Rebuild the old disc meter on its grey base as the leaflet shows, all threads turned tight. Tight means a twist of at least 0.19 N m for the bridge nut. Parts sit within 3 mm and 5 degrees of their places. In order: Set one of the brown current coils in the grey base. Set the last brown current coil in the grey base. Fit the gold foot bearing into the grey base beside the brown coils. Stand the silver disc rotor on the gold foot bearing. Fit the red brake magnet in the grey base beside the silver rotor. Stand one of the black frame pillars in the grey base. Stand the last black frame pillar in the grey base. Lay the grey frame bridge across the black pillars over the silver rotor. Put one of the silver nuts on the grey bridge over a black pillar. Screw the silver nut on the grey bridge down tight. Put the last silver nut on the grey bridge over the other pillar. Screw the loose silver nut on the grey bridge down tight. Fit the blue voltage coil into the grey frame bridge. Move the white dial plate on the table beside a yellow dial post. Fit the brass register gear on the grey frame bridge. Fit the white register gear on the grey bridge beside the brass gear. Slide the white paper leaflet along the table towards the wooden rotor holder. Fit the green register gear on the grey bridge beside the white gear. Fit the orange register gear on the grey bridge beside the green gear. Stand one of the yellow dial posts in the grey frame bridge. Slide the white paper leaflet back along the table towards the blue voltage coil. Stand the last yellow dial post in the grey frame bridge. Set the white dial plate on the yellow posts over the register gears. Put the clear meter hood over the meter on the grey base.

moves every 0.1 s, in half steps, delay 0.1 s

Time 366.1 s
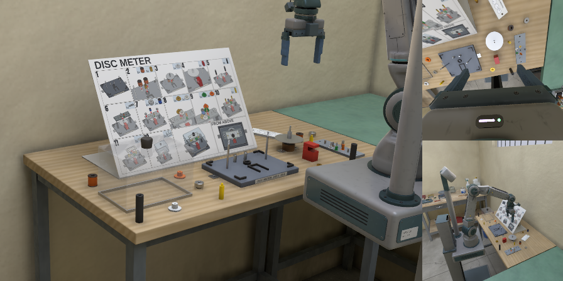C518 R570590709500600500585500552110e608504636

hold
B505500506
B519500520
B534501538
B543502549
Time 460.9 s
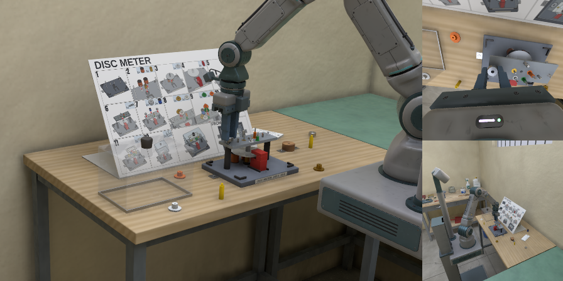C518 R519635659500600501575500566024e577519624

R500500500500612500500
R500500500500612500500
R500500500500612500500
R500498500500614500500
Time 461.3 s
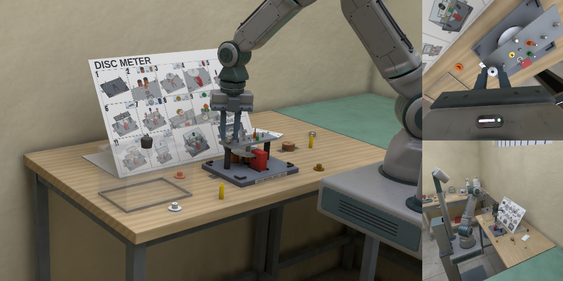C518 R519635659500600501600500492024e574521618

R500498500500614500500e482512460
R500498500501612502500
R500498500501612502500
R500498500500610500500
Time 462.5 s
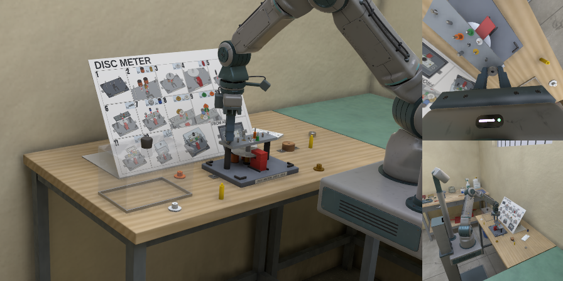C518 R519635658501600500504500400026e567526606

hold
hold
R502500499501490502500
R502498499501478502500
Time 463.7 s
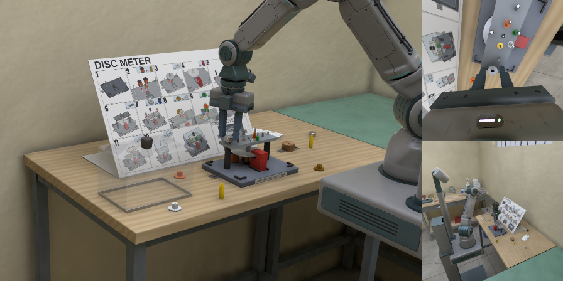C518 R519634658500600500596500471031e574521618

R500500500500386500500
R502500499500388500500
R500500500500388500500
R500500500500388500500
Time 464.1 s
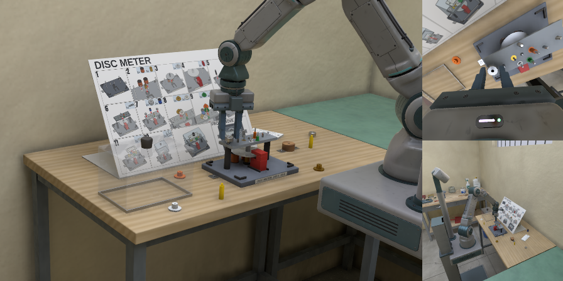C518 R519634658500600500587500549031e577519625

R500498500500388500500
R502500499499388498500
R502500499499388498500e509500524
R500500500500388500500
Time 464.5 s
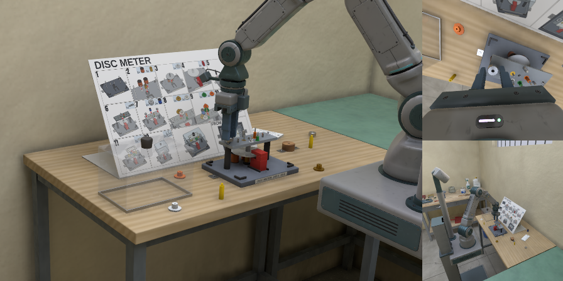C518 R519634658500600499526500597031e579519631

R500500500500386500500
R500500500500386500500
R500500500500388500500
R500500500500388500500
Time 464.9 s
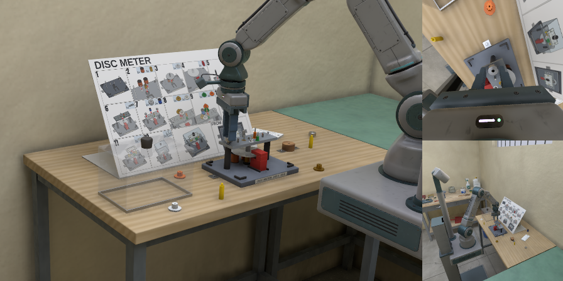C518 R519634658501600500448500586031e582519636

R500500500500388500500
R500500500498388501500
R500500500498388501500
R502500499500388500500e511504525
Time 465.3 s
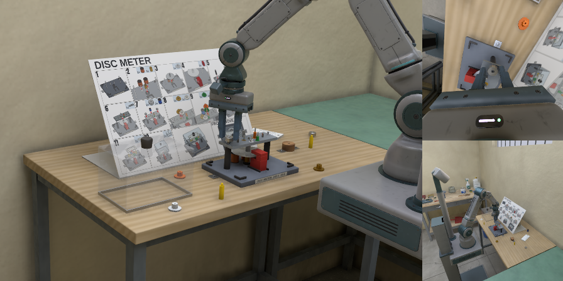C518 R519634658500600500403500523031e584519643

R500500500500396500500
R500502500500414500500
R501502502500442500500
R502502499500472500500
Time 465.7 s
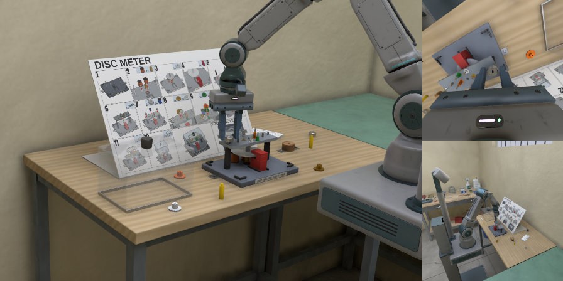C518 R519635658500600500410500457031e586520647

hold
hold
R501500502500502500486
hold
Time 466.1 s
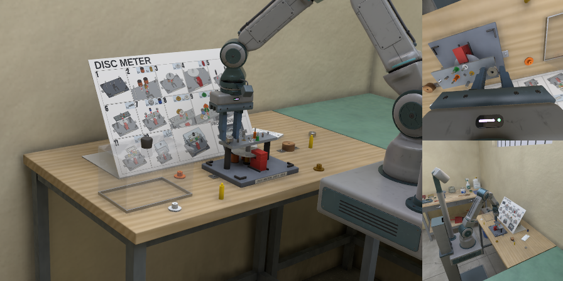C518 R519635658500600501413500450030e586520648

hold
hold
R500500500500508500492
R500500500500522500500
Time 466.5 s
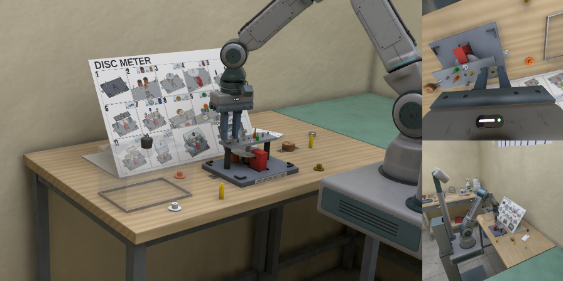C518 R519635658500600501412501452024e586520647

R500500500500548500500
R500500500500580500500
R500500500500602500500
R500500500500612500500
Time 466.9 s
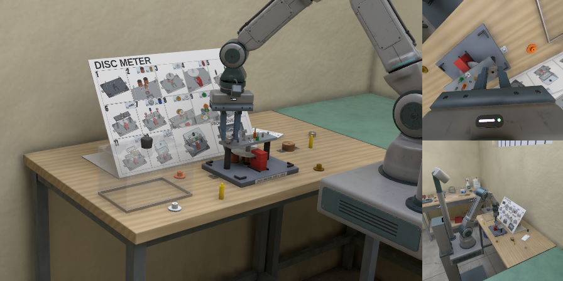C518 R519635658500600500400500501024e584519644

R500500500500612500500
R501500502500612500500
R501500502500612500500
R503500500502614499500e485498463
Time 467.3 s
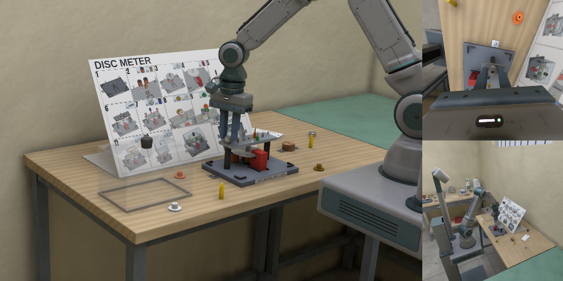C518 R518635658500600500431500572024e582519638

R503500500502614499500
R503500500500612500500
R503500500500612500500
R504500499499612498500
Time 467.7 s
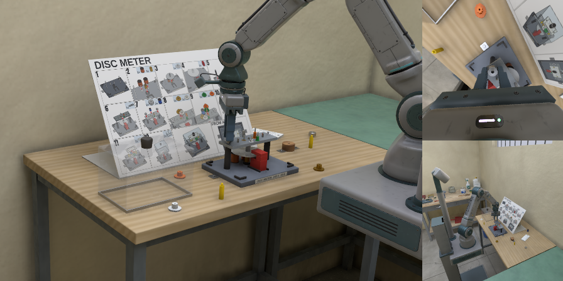C518 R518635658499600500504500600024e579519631

R504500499499612498500
R503500497499612498500
R503500497499612498500
R503500497500612500500
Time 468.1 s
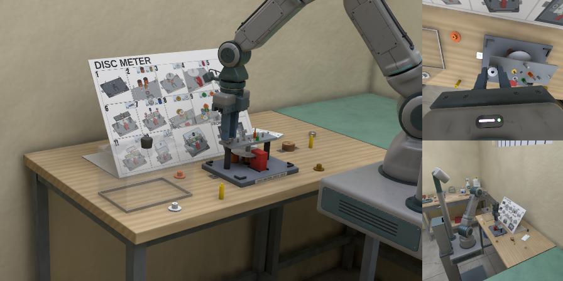C518 R518635659500600500574500567024e577519626

R503498497500612500500e484506462
R503498497500612500500
R500498497500612500500
R500498497498614501500
